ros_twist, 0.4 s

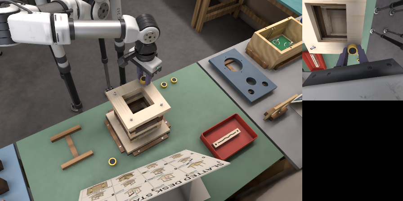R 544 48 207, 0 1 -100, -97 -24 0, 28. Base. Camera 980 -242 841, -45 34 -83, 53 84 6

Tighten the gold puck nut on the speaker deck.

twist: {linear: {x: 0.000, y: 0.000, z: 0.000}, angular: {x: 0.00, y: 0.00, z: 0.14}}
gripper: {position: 0.042}
cmd_vel: {linear: {x: 0.000, y: 0.000}, angular: {z: 0.000}}
